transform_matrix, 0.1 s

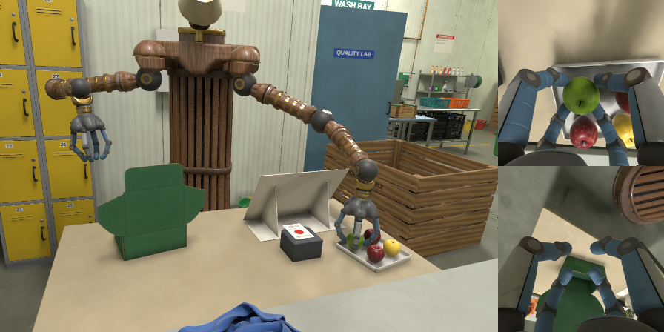R 489 -371 269, 13 17 -98, -16 98 15, 49, tips 0 -35 179, 35 0 179, 0 34 179, -35 0 179. L 685 703 46, 0 0 -100, -95 32 0, 60, tips 0 42 179, 41 0 179, 0 -38 179, -38 0 179. Base. Camera 1857 249 682, -96 2 -29, 1 100 5
right matrix: -0.979 -0.161 0.125 0.489 -0.139 0.976 0.168 -0.371 -0.149 0.147 -0.978 0.269; gripper: 0.049; thumb: 0.000 -0.035 0.179; index: 0.035 0.000 0.179; middle: 0.000 0.034 0.179; ring: -0.035 0.000 0.179
left matrix: -0.316 -0.949 0.002 0.685 -0.949 0.316 0.002 0.703 -0.002 -0.001 -1.000 0.046; gripper: 0.060; thumb: 0.000 0.042 0.179; index: 0.041 0.000 0.179; middle: 0.000 -0.038 0.179; ring: -0.038 0.000 0.179
base: 0.000 0.000 0.000

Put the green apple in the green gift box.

right matrix: -0.979 -0.161 0.125 0.489 -0.139 0.976 0.169 -0.371 -0.149 0.148 -0.978 0.269; middle: 0.000 0.034 0.178
left matrix: -0.316 -0.949 0.002 0.685 -0.949 0.316 0.002 0.703 -0.002 -0.001 -1.000 0.054; gripper: 0.042; thumb: 0.000 0.026 0.173; index: 0.020 0.000 0.171; middle: 0.000 -0.018 0.170; ring: -0.017 0.001 0.170
